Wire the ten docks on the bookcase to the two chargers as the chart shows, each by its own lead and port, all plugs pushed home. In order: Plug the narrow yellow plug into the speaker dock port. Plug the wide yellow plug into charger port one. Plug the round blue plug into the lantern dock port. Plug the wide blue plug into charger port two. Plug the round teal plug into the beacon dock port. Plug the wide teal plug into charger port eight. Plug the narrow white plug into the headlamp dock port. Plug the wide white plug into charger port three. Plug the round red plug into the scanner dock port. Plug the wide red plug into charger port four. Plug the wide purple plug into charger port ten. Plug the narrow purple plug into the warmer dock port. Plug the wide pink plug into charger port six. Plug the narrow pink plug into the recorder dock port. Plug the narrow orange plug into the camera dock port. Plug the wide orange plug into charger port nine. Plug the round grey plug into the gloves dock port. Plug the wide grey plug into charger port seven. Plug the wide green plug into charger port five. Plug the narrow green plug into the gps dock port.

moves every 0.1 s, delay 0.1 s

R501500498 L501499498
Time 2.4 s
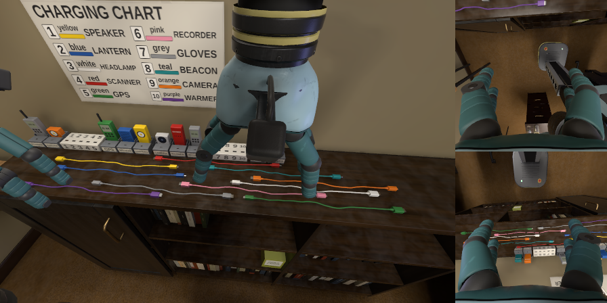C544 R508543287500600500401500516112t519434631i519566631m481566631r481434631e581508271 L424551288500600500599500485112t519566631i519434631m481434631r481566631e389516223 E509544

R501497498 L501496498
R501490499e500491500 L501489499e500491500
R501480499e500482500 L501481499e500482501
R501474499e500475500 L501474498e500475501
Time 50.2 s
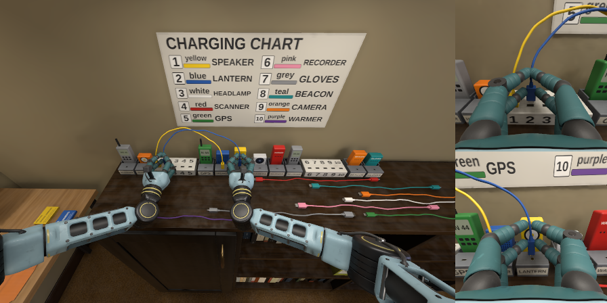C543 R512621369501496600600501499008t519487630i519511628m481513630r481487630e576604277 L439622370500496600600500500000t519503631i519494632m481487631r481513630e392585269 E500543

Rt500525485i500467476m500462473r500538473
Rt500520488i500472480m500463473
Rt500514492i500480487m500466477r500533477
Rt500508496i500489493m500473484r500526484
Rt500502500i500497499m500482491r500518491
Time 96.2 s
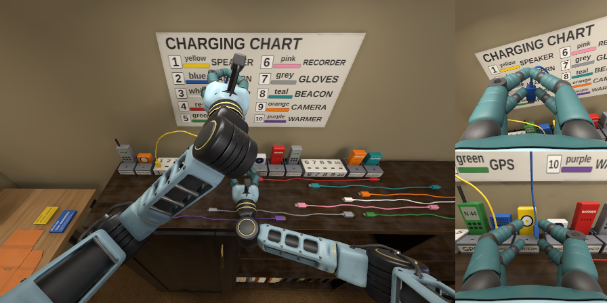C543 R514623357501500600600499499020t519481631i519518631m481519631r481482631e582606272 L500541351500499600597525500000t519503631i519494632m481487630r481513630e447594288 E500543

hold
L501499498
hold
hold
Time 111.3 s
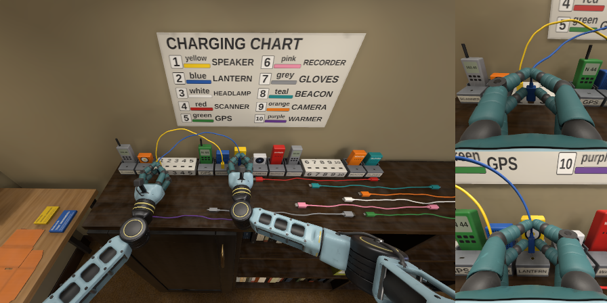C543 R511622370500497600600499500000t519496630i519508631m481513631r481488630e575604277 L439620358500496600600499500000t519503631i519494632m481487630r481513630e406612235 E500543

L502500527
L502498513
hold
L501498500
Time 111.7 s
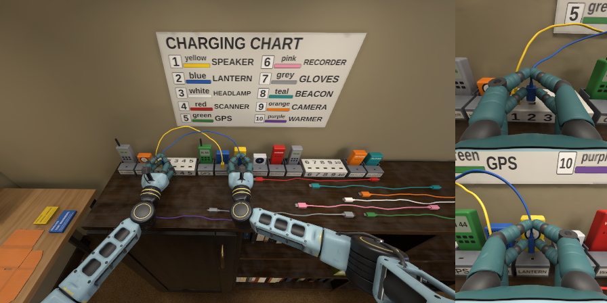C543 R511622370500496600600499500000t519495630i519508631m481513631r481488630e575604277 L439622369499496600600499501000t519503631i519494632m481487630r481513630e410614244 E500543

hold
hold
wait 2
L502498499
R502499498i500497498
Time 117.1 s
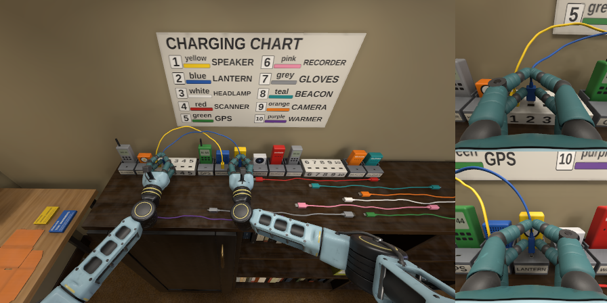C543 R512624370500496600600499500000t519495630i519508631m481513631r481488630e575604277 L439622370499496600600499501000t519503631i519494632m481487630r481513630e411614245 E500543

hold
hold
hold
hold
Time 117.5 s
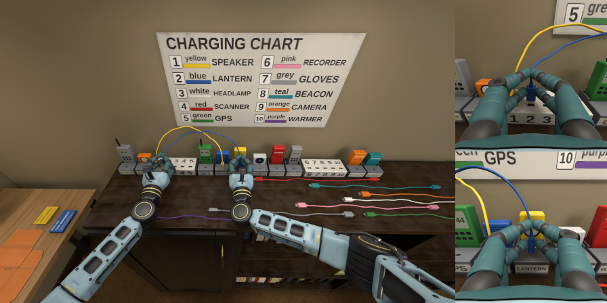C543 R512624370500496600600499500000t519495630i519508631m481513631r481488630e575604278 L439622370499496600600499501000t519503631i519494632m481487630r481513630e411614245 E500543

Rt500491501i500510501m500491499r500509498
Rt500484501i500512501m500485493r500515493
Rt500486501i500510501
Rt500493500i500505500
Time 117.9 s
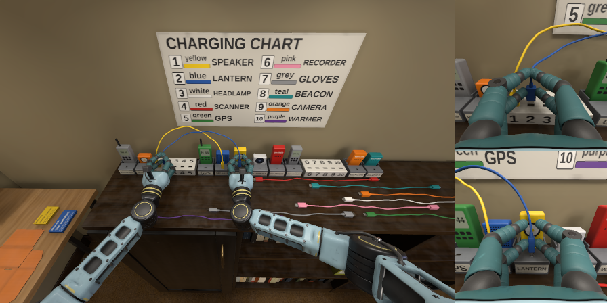C543 R512624370500496600600499500015t519485631i519516632m481512631r481489630e575604278 L439622370499496600600499501000t519503631i519494632m481487630r481513630e411614245 E500543

hold
Rt500501500i500500499
hold
Rt500499500i500501499
Rt500498500i500502499
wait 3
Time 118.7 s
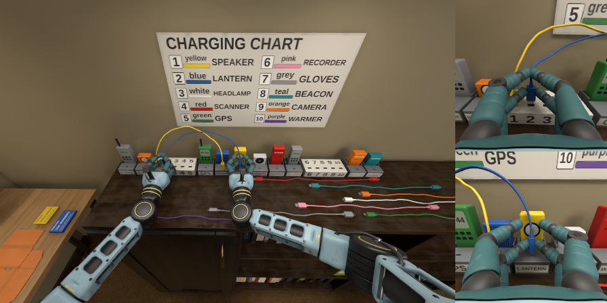C543 R512624370500496600600499500024t519480631i519520630m481512630r481489630e575604278 L439622370499496600600499501000t519503631i519494632m481487630r481513630e411614245 E500543

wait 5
R501500497
R501500496
R501501495
R501502495
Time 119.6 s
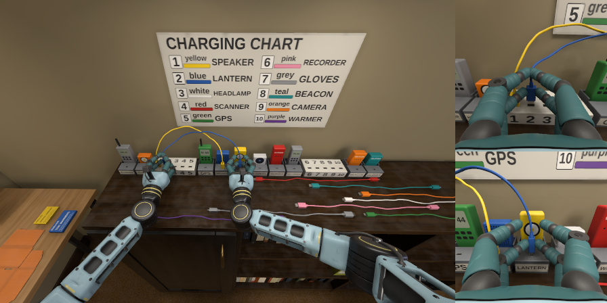C543 R512624370500496600600499500025t519480631i519521630m481512630r481489630e575604277 L439622370499496600600499501000t519503631i519494632m481487630r481513630e411614245 E500543

R501503496
R501504498
R501505499
R501505500
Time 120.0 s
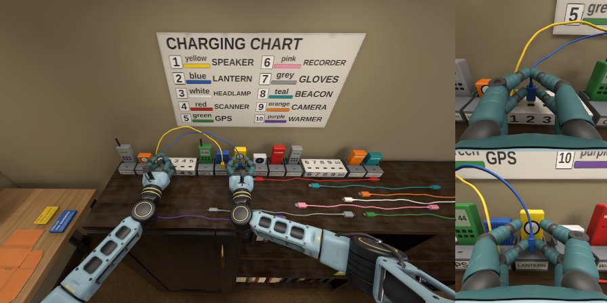C543 R512625369500496600600499500025t519480631i519521630m481512630r481489630e575605277 L439622370499496600600499501000t519503631i519494632m481487630r481513630e411614245 E500543

R501506500
R501506500
hold
hold
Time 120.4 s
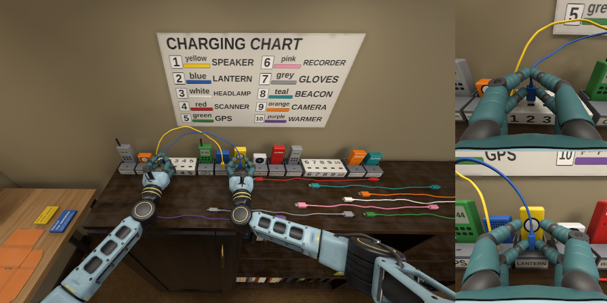C543 R512626370500496600600499500025t519480631i519521630m481512630r481489630e574605277 L439622370499496600600499501000t519503631i519494632m481487630r481513630e411614245 E500543

hold
hold
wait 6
R501501500496500500500
R501500501491500500500
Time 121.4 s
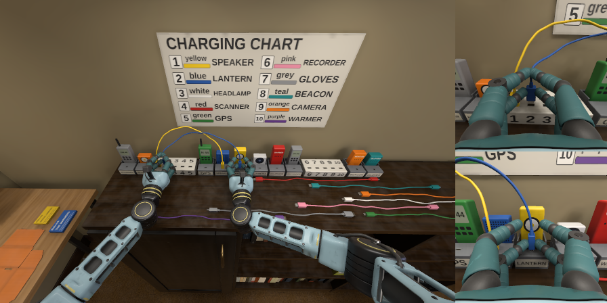C543 R512626369500496600600499500025t519480631i519521630m481512630r481489630e574605277 L439622370499496600600499501000t519503631i519494632m481487630r481513630e411614245 E500543

R502499502485500500500
R502499502481500500500
R501499502482499500500e507492506
R500499501485499500500
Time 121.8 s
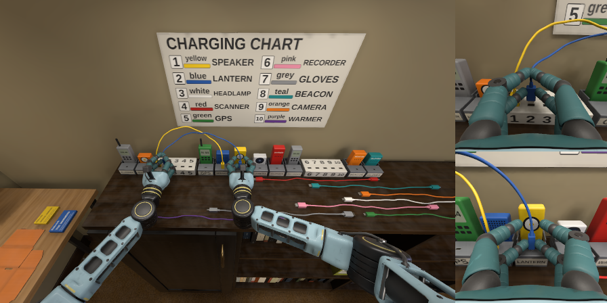C543 R512626370501512599600499500025t519480631i519521630m481512630r481489630e576604277 L439622370499496600600499501000t519503631i519494632m481487630r481513630e411614245 E500543

hold
R501500500496500500500
R501500499
hold
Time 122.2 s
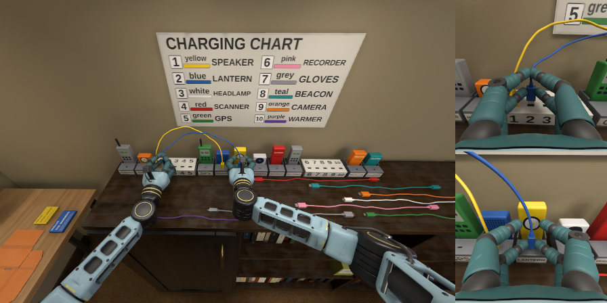C543 R512626371500525597600499501025t519480631i519521630m481512630r481489630e577602279 L439622370499496600600499501000t519503631i519494632m481487630r481513630e411614245 E500543

hold
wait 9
R501501498497500500500
R501501498496500500500
hold
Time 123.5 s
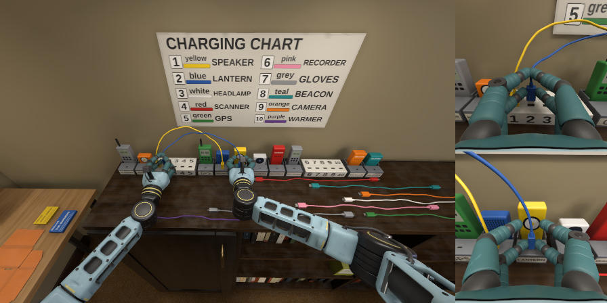C543 R512626371500526597600498500025t519480631i519521630m481512630r481489630e577602279 L439622370499496600600499501000t519503631i519494632m481487630r481513630e411614245 E500543

R501501498498500500500
hold
hold
hold
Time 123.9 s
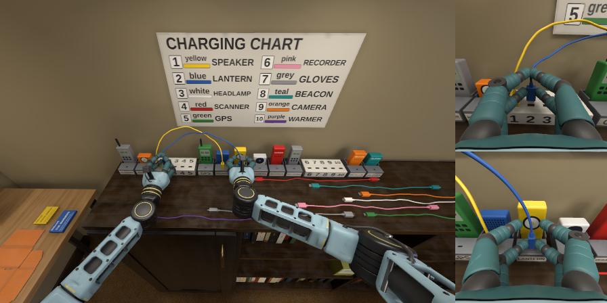C543 R512626371500528596600498501025t519480631i519521630m481512630r481489630e578602279 L439622370499496600600499501000t519503631i519494632m481487630r481513630e411614245 E500543

hold
Rt500505500i500497501m500502501r500497501
hold
Rt500505500r500498501
Rt500505500i500496500
Rt500505500i500495500
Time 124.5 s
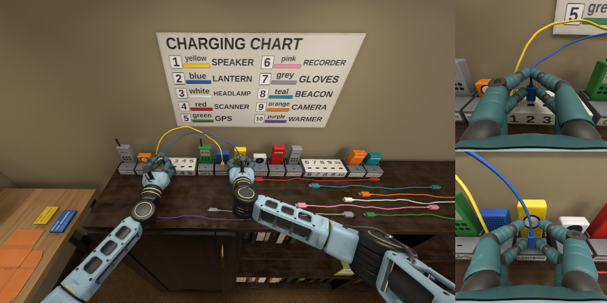C543 R512627370500529596600498501018t519484631i519518631m481514631r481487631e578602279 L439622370499496600600499501000t519503631i519494632m481487630r481513630e411614245 E500543

Rt500505500
R501499500t500505500i500496500
R501498500t500505500i500496500
R500497501t500505500i500496500
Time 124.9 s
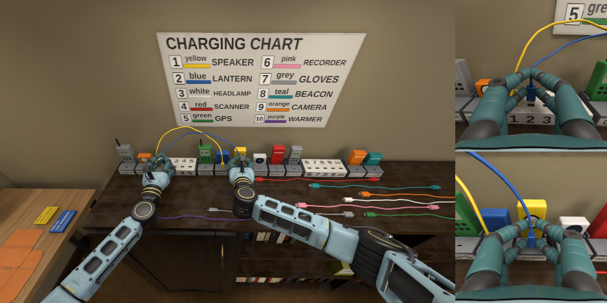C543 R512627370500529596600498501007t519490631i519514631m481514631r481486631e578602279 L439622370499496600600499501000t519503631i519494632m481487630r481513630e411614245 E500543

R500497500t500504500i500496500
Rt500504500i500496500
R501498499t500505500i500496500
Rt500505500i500495500
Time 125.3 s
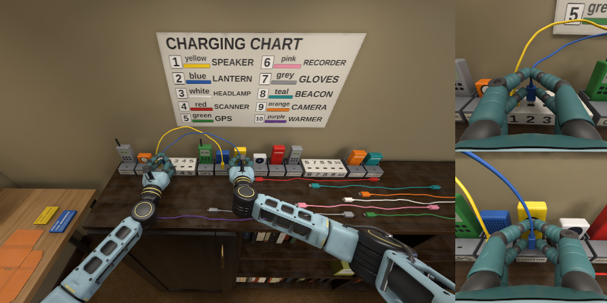C543 R512626371500529596600498500000t519495631i519510631m481514631r481486631e577601279 L439622370499496600600499501000t519503631i519494632m481487630r481513630e411614245 E500543

Ri500494500
Ri500493499
Ri500492499
Rt500506498i500492497m500496499r500504499
Rt500515492i500479489m500482493r500517493
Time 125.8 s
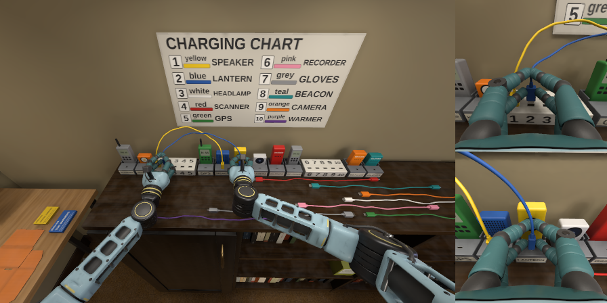C543 R512626371500529596600498501000t519496633i519509633m481514631r481486631e578601279 L439622370499496600600499501000t519503631i519494632m481487630r481513630e411614245 E500543

Rt500524484i500466476m500469482r500531482
Rt500530478i500458465m500461472r500538472
Ri500458465
Rm500462472
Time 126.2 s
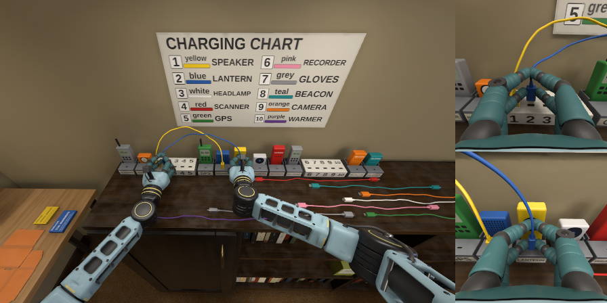C543 R512626371500529596600498500000t519498632i519507633m481512631r481490630e578601279 L439622370499496600600499501000t519503631i519494632m481487630r481513630e411614245 E500543

hold
R500500499
R500502499 L500501500
R500504499 L500503500
R500506499 L500503500
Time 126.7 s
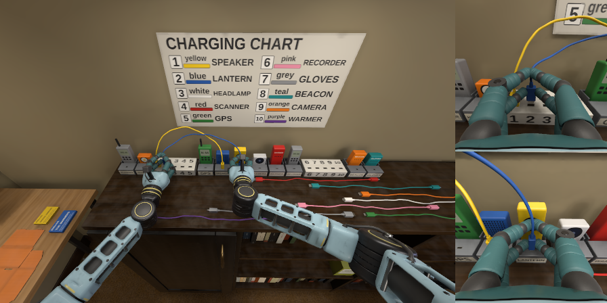C543 R512626371500529596600498500000t519498631i519507633m481512631r481490630e577601279 L439622370499496600600499501000t519503631i519494632m481487630r481513630e411614245 E500543

R500508500 L501503500
R500510500 L501504500
R500511500 L500505501
L500506501
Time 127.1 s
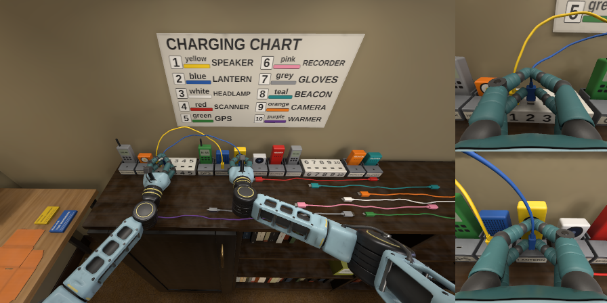C543 R512627372500528596600498500000t519498631i519507633m481512631r481490630e577602280 L439623371499496600600499501000t519503631i519494632m481487630r481513630e411614246 E500543

R501507501 L500506501
L500507501
L500509501
R501507502 L500511502
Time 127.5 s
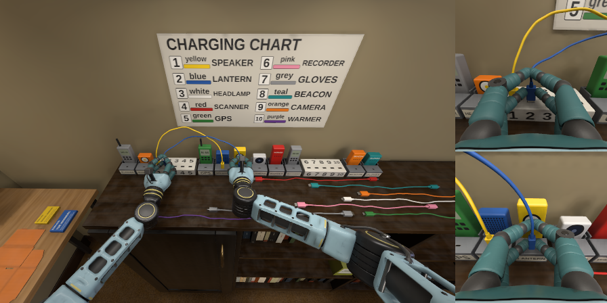C543 R512628372500528596600498501000t519498631i519507633m481512630r481490630e576602281 L439625371499495600600499501000t519503631i519494632m481487630r481513630e412615247 E500543

L500512502
hold
hold
L500506502
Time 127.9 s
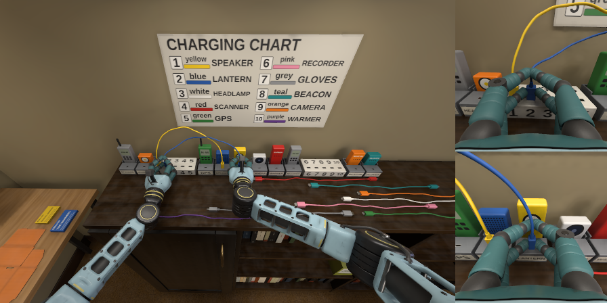C543 R512628373500528596600499501000t519498631i519507633m481512630r481490630e576602281 L439626372499495600600499501000t519503631i519494632m481487630r481513630e412615248 E500543

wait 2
R501503501t500525482i500462470m500465476r500533477 L500505501t500476483i500538470m500536476r500464476
R501500500t500510491i500478485m500479488r500519489 L501504500t500489492i500522485m500523488r500477488
R500500500t500492498i500501496m500498498r500500499 Lt500505499i500500497m500505498r500494498
R500500500t500485500i500510499m500505501r500493501 Lt500511501i500492500m500499501r500501501
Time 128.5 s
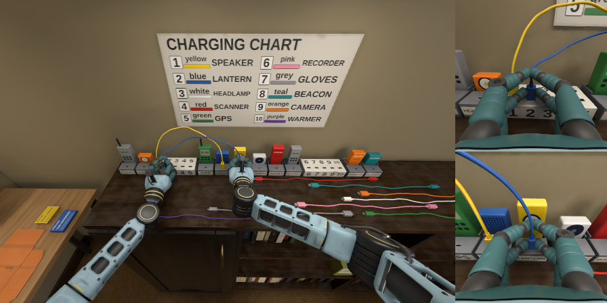C543 R512628372500528596600499501000t519498631i519507632m481512630r481490630e576602280 L439626371499495600600499501000t519503630i519494632m481487630r481513630e413615247 E500543

Rm500506501r500493501 L500504499t500511501i500492500m500499501
Rm500506501r500493501 L500504498
R500500500m500503501r500497501 L500503497t500502500
R500500499m500501500 L500502495i500498500
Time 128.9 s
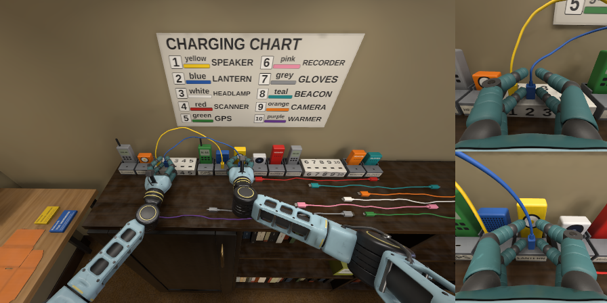C543 R512628372500529596600498501016t519484631i519515631m481517631r481483631e576602280 L439627370499496600600499501011t519515631i519487631m481485631r481515631e412615246 E500543

R500500494m500499500r500501500 L500501492
R501499487501500500500 L500501489
R501499477505500501500e508504492 L500500484m500501499
R502498469510501501500e509507488 L500498479500500500500
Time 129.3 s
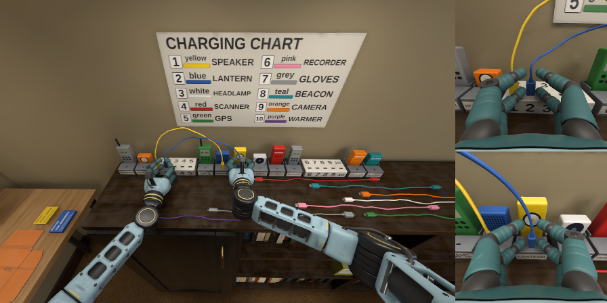C543 R512628369500529596600498501018t519483631i519517631m481517631r481482631e578603278 L439628367499496600600499501013t519514631i519485631m481484632r481515631e412615242 E500543

R504497463517501501500e510510483 L501495471498501501500e486495480
R510493461523501501500e513510480 L502491465496501501500e482491475
R523486462519500501500 L505485463496501501500
R537479465512500501500 L509479464
